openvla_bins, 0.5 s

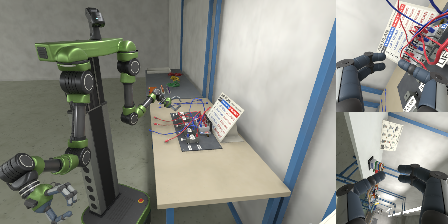R -299 306 602, 96 24 -13, 23 -97 -4, 24, tips 0 -21 130, 12 20 130, -12 20 131. L 116 -70 1627, 100 7 -7, -6 100 6, 24, tips 0 21 129, 12 -20 131, -12 -19 131. Base. Camera 804, 0 -91 -40

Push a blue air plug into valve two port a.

128 128 128 128 128 128 49 128 128 128 128 128 128 128 128 128 128 128 128 128 128 128 48 128 128 128 128 128 128 128 128 128 122 162 128
